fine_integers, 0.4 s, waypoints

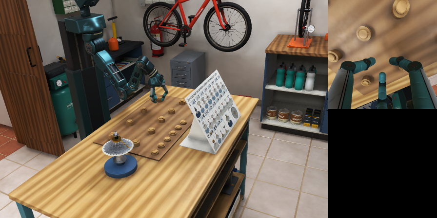R 491 119 89, 0 0 -100, -73 -68 0, 39, tips 0 -28 152, 24 14 153, -24 14 153. Base. Camera 1749 -979 849, -66 60 -45, 70 72 -7
49093,11941,8860,28785,-12520,20,3938,0,-2787,15248,2433,1405,15268,-2426,1401,15254,0,0,0

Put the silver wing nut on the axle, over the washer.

49040,11860,8890,28795,-12526,21,3974,0,-2859,15305,2450,1441,15278,-2444,1438,15265,332,30,1761
